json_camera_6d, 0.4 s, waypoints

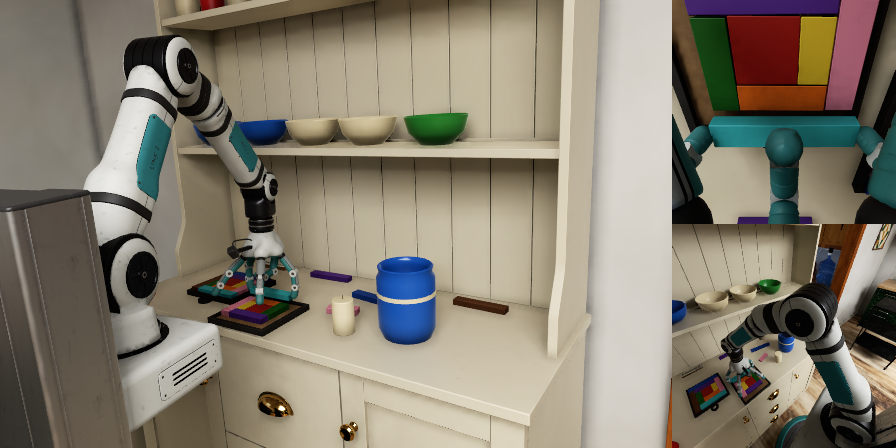R -169 161 1304, 4 98 19, -3 -19 98, 126, tips 0 -119 127, 111 -37 130, 42 59 147, 13 -17 93, -68 -22 147. Base. Camera 489, -6 -97 -23
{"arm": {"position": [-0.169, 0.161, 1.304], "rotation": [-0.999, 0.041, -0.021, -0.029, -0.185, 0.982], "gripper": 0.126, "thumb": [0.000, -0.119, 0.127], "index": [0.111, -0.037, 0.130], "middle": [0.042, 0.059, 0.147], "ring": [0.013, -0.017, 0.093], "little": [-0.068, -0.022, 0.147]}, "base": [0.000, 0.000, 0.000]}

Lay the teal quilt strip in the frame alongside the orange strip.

{"arm": {"position": [-0.169, 0.169, 1.307], "rotation": [-0.999, 0.041, -0.021, -0.029, -0.185, 0.982], "gripper": 0.111, "thumb": [0.000, -0.119, 0.128], "index": [0.111, -0.038, 0.130], "middle": [0.038, 0.054, 0.148], "ring": [0.013, -0.017, 0.093], "little": [-0.062, -0.019, 0.148]}, "base": [0.000, 0.000, 0.000]}
